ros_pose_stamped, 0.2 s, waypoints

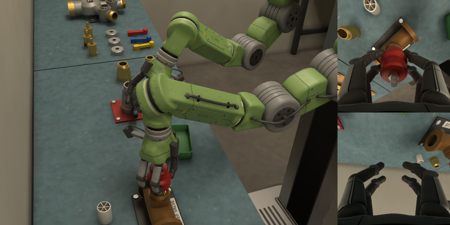R 601 -45 205, 56 10 -82, -17 99 0, 39, tips 19 -28 146, 18 28 146, -18 27 147, -18 -28 147. L 613 196 156, -1 0 -100, -73 -68 1, 39, tips 19 27 146, 18 -27 146, -18 -27 146, -18 27 146. Base. Camera 807 832 869, -26 -75 -61, -95 32 1
right_pose: {position: {x: 0.6012, y: -0.0453, z: 0.2054}, orientation: {x: -0.079, y: 0.951, z: 0.026, w: 0.297}}
right_gripper: {position: 0.0394}
right_thumb: {thumb_x: 0.0188, thumb_y: -0.0278, thumb_z: 0.1462}
right_index: {index_x: 0.0184, index_y: 0.0276, index_z: 0.1463}
right_middle: {middle_x: -0.0184, middle_y: 0.0273, middle_z: 0.1467}
right_ring: {ring_x: -0.0184, ring_y: -0.0277, ring_z: 0.1468}
left_pose: {position: {x: 0.6130, y: 0.1963, z: 0.1560}, orientation: {x: 0.917, y: -0.400, z: -0.003, w: 0.002}}
left_gripper: {position: 0.0386}
left_thumb: {thumb_x: 0.0190, thumb_y: 0.0272, thumb_z: 0.1457}
left_index: {index_x: 0.0184, index_y: -0.0273, index_z: 0.1458}
left_middle: {middle_x: -0.0184, middle_y: -0.0269, middle_z: 0.1458}
left_ring: {ring_x: -0.0184, ring_y: 0.0272, ring_z: 0.1460}
base: {forward: 0.0000, left: 0.0000, turn_left: 0.000}

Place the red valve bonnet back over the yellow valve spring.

right_pose: {position: {x: 0.6015, y: -0.0481, z: 0.2048}, orientation: {x: -0.074, y: 0.951, z: 0.025, w: 0.298}}
right_gripper: {position: 0.0390}
right_thumb: {thumb_x: 0.0188, thumb_y: -0.0277, thumb_z: 0.1462}
right_index: {index_x: 0.0184, index_y: 0.0269, index_z: 0.1463}
right_middle: {middle_x: -0.0184, middle_y: 0.0274, middle_z: 0.1466}
right_ring: {ring_x: -0.0184, ring_y: -0.0278, ring_z: 0.1468}
left_pose: {position: {x: 0.6125, y: 0.1973, z: 0.1400}, orientation: {x: 0.917, y: -0.400, z: 0.000, w: 0.001}}
left_gripper: {position: 0.0235}
left_thumb: {thumb_x: 0.0173, thumb_y: 0.0021, thumb_z: 0.1357}
left_index: {index_x: 0.0284, index_y: 0.0087, index_z: 0.1297}
left_middle: {middle_x: -0.0084, middle_y: 0.0081, middle_z: 0.1308}
left_ring: {ring_x: -0.0084, ring_y: -0.0097, ring_z: 0.1290}
base: {forward: 0.0000, left: 0.0002, turn_left: 0.000}
